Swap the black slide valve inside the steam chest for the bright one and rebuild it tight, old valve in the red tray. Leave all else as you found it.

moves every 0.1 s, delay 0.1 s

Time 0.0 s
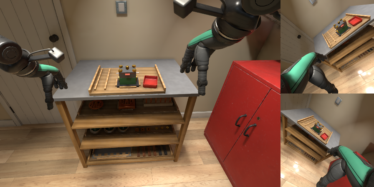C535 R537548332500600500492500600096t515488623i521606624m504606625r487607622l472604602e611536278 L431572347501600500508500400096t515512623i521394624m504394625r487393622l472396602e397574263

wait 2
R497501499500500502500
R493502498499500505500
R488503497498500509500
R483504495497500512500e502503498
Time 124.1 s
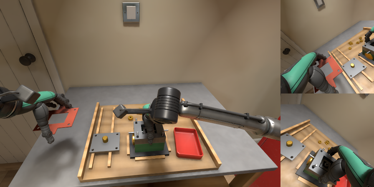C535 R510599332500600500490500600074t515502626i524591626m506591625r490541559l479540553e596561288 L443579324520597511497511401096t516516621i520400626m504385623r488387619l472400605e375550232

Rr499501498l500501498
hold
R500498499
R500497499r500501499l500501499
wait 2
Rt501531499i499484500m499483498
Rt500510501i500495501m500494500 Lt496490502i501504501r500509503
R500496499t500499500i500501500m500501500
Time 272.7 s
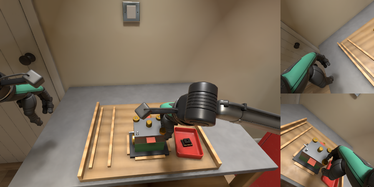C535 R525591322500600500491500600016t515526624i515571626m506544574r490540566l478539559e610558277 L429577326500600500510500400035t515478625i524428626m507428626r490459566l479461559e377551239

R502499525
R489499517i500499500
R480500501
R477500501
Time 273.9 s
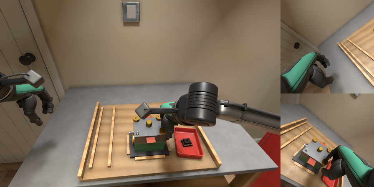C535 R525591322500600500491500600016t515526624i515571626m506544574r490540566l478539559e610558277 L429577326500600500510500400035t515478625i524428626m507428626r490459566l479461559e377551239

R502499525i500495499
R489500517i500499500
R480500501
R477500501
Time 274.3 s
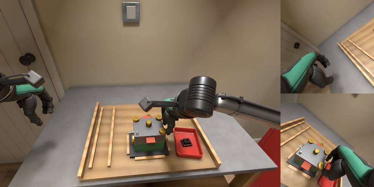C535 R523592328500600500490500600016t510525624i515568626m506544574r490540566l478539559e606558280 L429577327500600500510500400035t515478625i524428626m507428626r490459566l479461559e377551239

R477499504
R485498490t507506500
R496499476t507510499
R511500483t502504500
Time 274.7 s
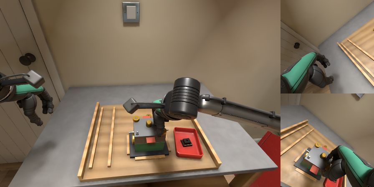C535 R517591324500600500490500600015t516526624i515568626m506544574r490540566l478539559e603560283 L429577327500600500510500400035t515478625i524428626m507428626r490459566l479461559e377551239

R518499500t499501500e515493488
R513500509t498499500
R506500508
R500500504
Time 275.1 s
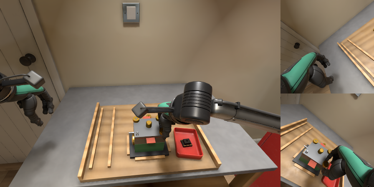C535 R522592325500600500490500600014t515526624i515568626m506544574r490540566l478539559e606559281 L429577327500600500510500400035t515478625i524428626m507428626r490459566l479461559e376551239

R499499502
hold
hold
R500490500
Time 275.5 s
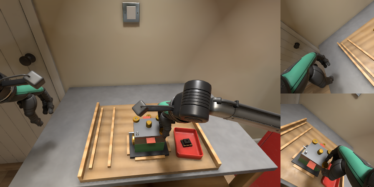C535 R521592326500600500490500600015t515526624i515568626m506544574r490540566l478539559e606559281 L429577327500600500510500400035t515478625i524428626m507428626r490459566l479461559e377551239

R500481503t500497500i500502500
R497481514t500496500i500504500
R494489526
R492495538t500498500
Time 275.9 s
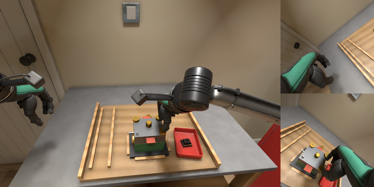C535 R520585331500600500490500600020t515523624i515571626m506544574r490540566l478539559e603557284 L429577327500600500510500400035t515478625i524428626m507428626r490459566l479461559e377551239

R491499546
R491506549e479499515
R491513547
R492523541
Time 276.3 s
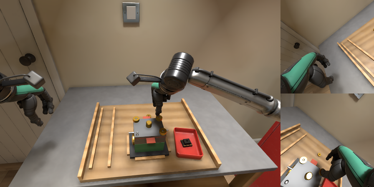C535 R517587348500600499490501600021t515522624i515572626m506544574r490540566l478539559e597557288 L429577327500600500510500400035t515478625i524428626m507428626r490459566l479461559e377551239

R493533536
R494539531
R495540527
R496533521
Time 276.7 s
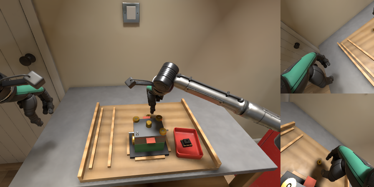C535 R514602364500600499490501600021t515522624i515572626m506544574r490540566l478539559e587562292 L429577327500600500510500400035t515478625i524428626m507428626r490459566l479461559e377551239

R497525515
R498514508
hold
hold
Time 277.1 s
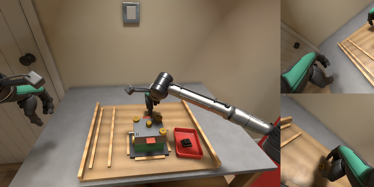C535 R513609368500600500490500600021t515522624i515572626m506544574r490540566l478539559e584565293 L429577327500600500510500400035t515478625i524428626m507428626r490459566l479461559e377551239

hold
R501506499
R501512499e501501500
R501516500
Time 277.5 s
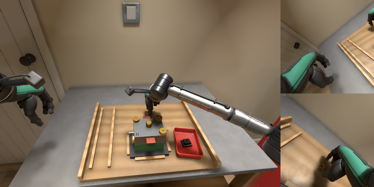C535 R513611368500600500490500600021t515522624i515572626m506544574r490540566l478539559e585565293 L429577327500600500510500400035t515478625i524428626m507428626r490459566l479461559e377551239

R501515500
R500512499
R500508499
R500504500
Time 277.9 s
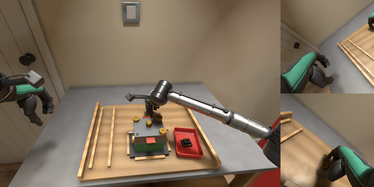C535 R513616368500600500490500600021t515522624i515572626m506544574r490540566l478539559e584567292 L429577327500600500510500400035t515478625i524428626m507428626r490459566l479461559e377551239

hold
hold
Rt500503500i500496500
Rt500509500i500490500
Rt500505500i500494500
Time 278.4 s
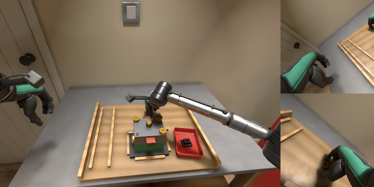C535 R513616368500600500490500600020t515522624i515571626m506544574r490540566l478539559e584567292 L429577327500600500510500400035t515478625i524428626m507428626r490459566l479461559e377551239

Rt500506499i500494498m500500499r500500499l501500499
Rt500511498i501490497m500500497r500500497l501500497
Rt501512497i502488497
Ri502490497m500500497r500500497l501500497
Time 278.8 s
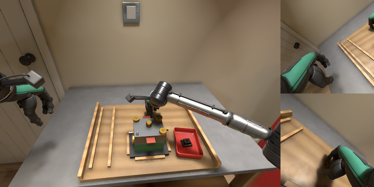C535 R513616368500600500490500600009t515529624i515563625m507544573r490540565l479539558e584567292 L429577327500600500510500400035t515478625i524428626m507428626r490459566l479461559e377551239

Rt501511497i501490497m500500497r500500497l501501497
Rm500500497
Rm500500497r500500497l500500498
Rm500500497l500500498
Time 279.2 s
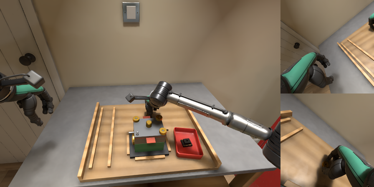C535 R513616368500600500490500600008t515530624i515563625m507544569r490540561l479540554e584567292 L429577327500600500510500400035t515478625i524428626m507428626r490459566l479461559e377551239

R500498499m500500497r500501497
R499489497
R498478494m500500497r500501498l500501499
R496468487
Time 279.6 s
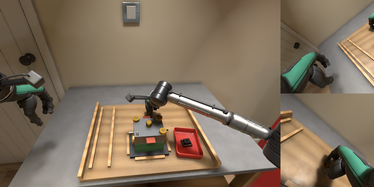C535 R513615368500600500490500600008t515530624i515563625m507544566r490541558l479540552e585567292 L429577327500600500510500400035t515478625i524428626m507428626r490459566l479461559e377551239

R495462480
R493458475m500501499r500501499l500501499
R492458472e505484503
R491461467
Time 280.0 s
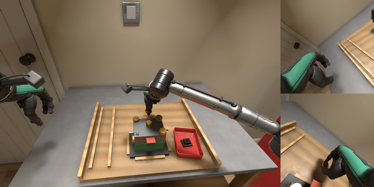C535 R511600361500600500491499600008t515530624i515563625m507544563r490541557l478541552e587563292 L429577327500600500510500400035t515478625i524428626m507428626r490459566l479461559e377551239

R490465463r499501499
R489471459
R487478456
R486491454
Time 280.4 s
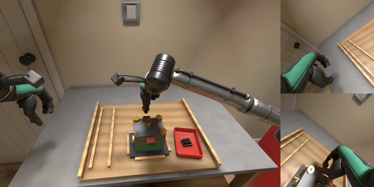C535 R507586346500600501491499600008t515530624i515563625m507545563r490542556l478542551e588558293 L429577327500600500510500400035t515478625i524428626m507428626r490459566l479461559e377551239

R487502454e495502501
R489508461e496503501
R492507471
R495505484
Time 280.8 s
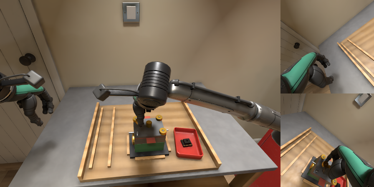C535 R502585327500600501491499600008t515530624i515563625m507545563r490542556l478542551e587559294 L429577327500600500510500400035t515478625i524428626m507428626r490459566l479461559e377551239

hold
R500500499
hold
hold
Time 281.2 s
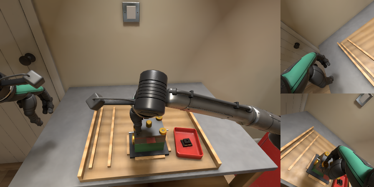C535 R501586324500600500491500600008t515530624i515563625m507545563r490542556l478542551e586559294 L429577327500600500510500400035t515478625i524428626m507428626r490459566l479461559e377551239

R500502500
R500505500
R501506499
R501505499
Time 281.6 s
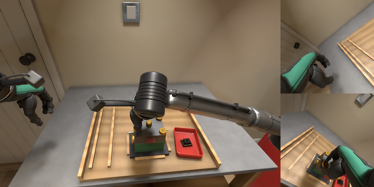C535 R501588324500600500490500600008t515530624i515563625m507545563r490542556l478542551e586560293 L429577327500600500510500400035t515478625i524428626m507428626r490459566l479461559e377551239

R500505500
R500504500
R500504500
R500504500
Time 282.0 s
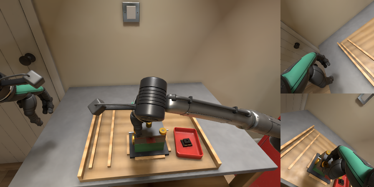C535 R501590324500600500490500600008t515530624i515563625m507545563r490542556l478542551e587561293 L429577327500600500510500400035t515478625i524428626m507428626r490459566l479461559e377551239

R500504500
hold
R500501500
hold
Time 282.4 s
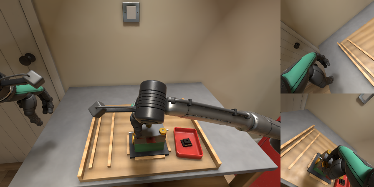C535 R501591324500600500490500600008t515530624i515563625m507545563r490542556l478542551e587561293 L429577327500600500510500400035t515478625i524428626m507428626r490459566l479461559e377551239

R500500500
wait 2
Rt501506499i501495499
Rt500501500i500499500
Rt500499500i500501500
Rt500499500i500501500
Rt500498500i500502500
Ri500502500
Rt500498500
Rm500499502r500499502l500499501
Ri500501500m500499506r500499504l500499504
Ri500501500l500499503
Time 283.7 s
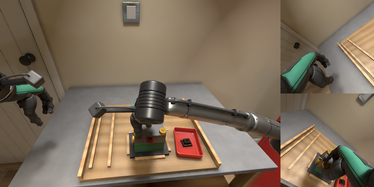C535 R501591324500600500490500600014t515526624i515566625m507545563r490542557l478541551e587561293 L429577327500600500510500400035t515478625i524428626m507428626r490459566l479461559e377551239

R500500500i500501500m500500503r500499506l501499505
R500501500m500498504l500500503
R500502498m499499504r500499505l500500503
R500501496m499499504r500500502l500500502
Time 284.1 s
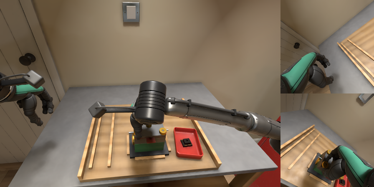C535 R501591324500600500490500600014t515526624i515567625m507543570r490540564l478540557e587562293 L429577327500600500510500400035t515478625i524428626m507428626r490459566l479461559e377551239

R504500491r500500502
R513500486m500501502
R517500494l501500501
R511500517i500494499
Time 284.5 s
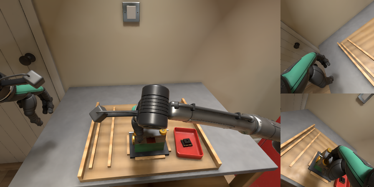C535 R504592320500600500491500600017t515526624i515573626m506543573r490540566l478540558e591562290 L429577327500600500510500400035t515478625i524428626m507428626r490459566l479461559e377551239

R498499527i500495499l501499501
R486499513i500499500e486497508
R478500500e480498510
R476499505
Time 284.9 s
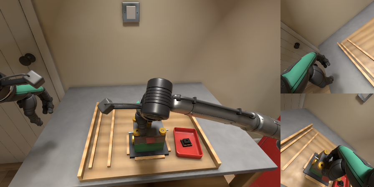C535 R502592326500600500490500600016t511524624i515568625m506543574r490540566l479539560e587561293 L429577327500600500510500400035t515478625i524428626m507428626r490459566l479461559e377551239

R479499502t506504500
R489499482t508510499
R502500473t504510499
R514500487t501502500
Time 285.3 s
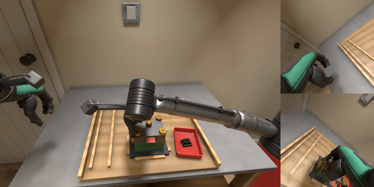C535 R496592322500600500490500600015t516526624i515568625m506543574r490540566l479539560e583562294 L429577327500600500510500400035t515478625i524428626m507428626r490459566l479461559e377551239

R521500500t499499500
R525500495t498498500
R521500497
R511500518i500493499e509494497
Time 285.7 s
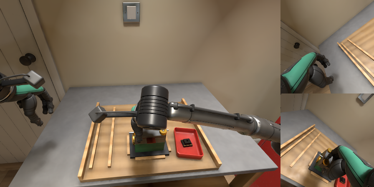C535 R504592320500600500491500600017t516526624i515573626m506543574r490540566l479539560e591562290 L429577327500600500510500400035t515478625i524428626m507428626r490459566l479461559e377551239

R498500527i500494499
R486500513i500499500
R478500500
R476499504
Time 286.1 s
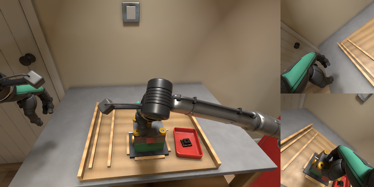C535 R503592327500600500490500600015t513525624i515567625m506543574r490540566l479539560e589561292 L429577327500600500510500400035t515478625i524428626m507428626r490459566l479461559e376551239

R479499502t506504500
R489499482t508510500
R502500474t504510499
R514500487t501503500
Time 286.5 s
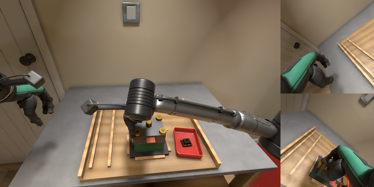C535 R496592322500600500490500600015t516526625i515568626m506543574r490540566l479539560e583563294 L429577327500600500510500400035t515478625i524428626m507428626r490459566l479461559e377551239

R522500499t499499500e520496492
R525500495t498498500
R521500497
R510500517i499493499
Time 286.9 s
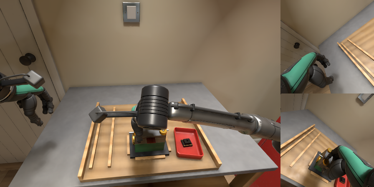C535 R504592320500600500491500600017t516526625i515573626m506543574r490540566l479539560e591561290 L429577327500600500510500400035t515478625i524428626m507428626r490459566l479461559e377551239

R497499527i500495499
R486499513i500499500
R479500500
R476500505
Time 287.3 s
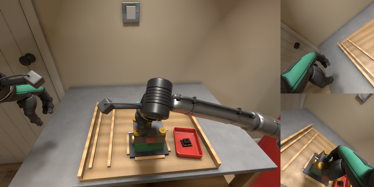C535 R502592326500600499490501600016t511524624i515567626m506543574r490540566l479539560e587562293 L429577327500600500510500400035t515478625i524428626m507428626r490459566l479461559e377551239

R479499502t506504500
R489499482t508510499e490500504
R502501473t504511499e503500499
R514500487t500503500
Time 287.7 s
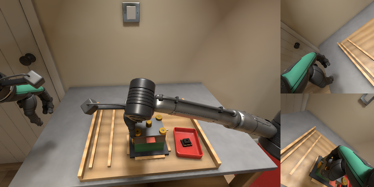C535 R496591322500600500490500600015t516526624i515568626m506543574r490540566l479539560e583562294 L429577327500600500510500400035t515478625i524428626m507428626r490459566l479461559e377551239

R521499500t499499500
R525500495t498498500
R521500497
R511500517i500493498
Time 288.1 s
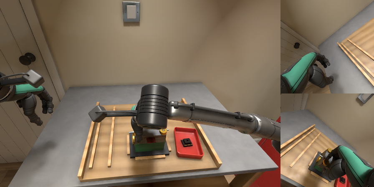C535 R504591320500600500491500600017t515526624i515573626m506543574r490540566l479539560e591562290 L429577326500600500510500400035t515478625i524428626m507428626r490459566l479461559e377551239

R498499528
R486500513i500499500
R483500496
R489499493
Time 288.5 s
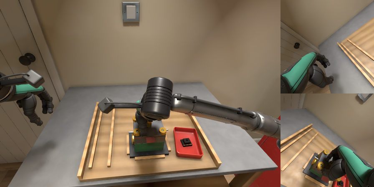C535 R502592326500600499490501600015t511525624i515567625m506543574r490540566l479539560e587562292 L429577326500600500510500400035t515478625i524428626m507428626r490459566l479461559e377551239

Rt505502500
Rt505503500
Rt505503500
R495500504
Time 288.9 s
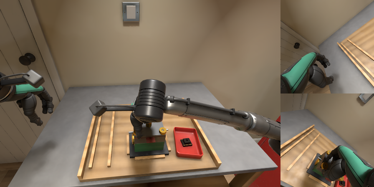C535 R501591325500600500490500600017t513523625i515568626m506543574r490540566l479539560e586562293 L429577327500600500510500400035t515478625i524428626m507428626r490459566l479461559e377551239

R486500511t504505499
R483500505t502506499e484497507
R490500483t501509499e491498503
R503500473t499505499
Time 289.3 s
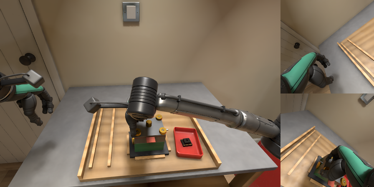C535 R496591327500600500490500600016t518524625i515568626m506543574r490540566l479539560e582562295 L429577327500600500510500400035t515478625i524428626m507428626r490459566l479461559e377551239

R515500486t498500500
R521499499t498498500
R524500495
R521501498t499498500
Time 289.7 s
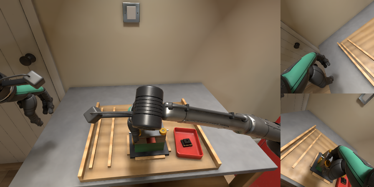C535 R502592321499600500491500600015t516527624i515572626m506543574r490540566l479539560e589562292 L429577327500600500510500400035t515478625i524428626m507428626r490459566l479461559e377551239

R511500518
R498499527i500495499
R486499512i500499499
R478500500
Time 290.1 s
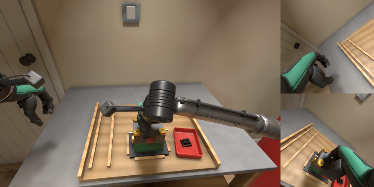C535 R504592327500600500491500600014t515526624i515567625m506543574r490540566l479539560e589562292 L429577327500600500510500400035t515478625i524428626m507428626r490459566l479461559e376551239

R476500505i500501500e477498511
R479499502t505504500
R489499482t506510500
R502500473t504510499
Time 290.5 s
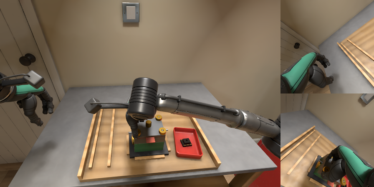C535 R497592327500600500490500600021t514519625i515568625m506543574r490540566l479539560e582561295 L429577327500600500510500400035t515478625i524428626m507428626r490459566l479461559e376551240

R514500487t501503500
R521500500t499499500
R525500495
R521500497
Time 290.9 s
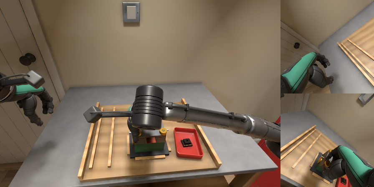C535 R502592321500600500491500600016t516527624i516572626m506543574r490540566l479539560e589562291 L429577327500600500510500400035t515478625i524428626m507428626r490459566l479461559e377551239

R511500518i499493499e508495497
R498500527i500494500e496495504
R486500513i500498500e486498508
R478500500i501500500
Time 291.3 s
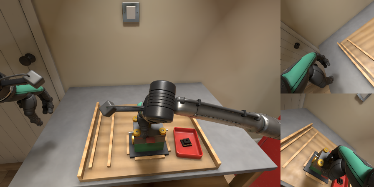C535 R504592327500600500491500600014t515526624i515567625m506543574r490540566l479539560e589561292 L429577327500600500510500400035t515478625i524428626m507428626r490459566l479461559e376551239

R476499505i500501500
R479499502t506504500
R489499482t507510499
R502500473t504511499
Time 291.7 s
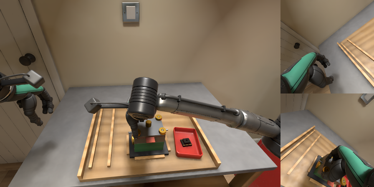C535 R496591327500600500490500600018t515522625i515568626m506543574r490540566l479539560e582562295 L429577327500600500510500400035t515478625i524428626m507428626r490459566l479461559e377551239

R514500487t501503500
R521499500t499499500
R525500495
R521500497e520496491
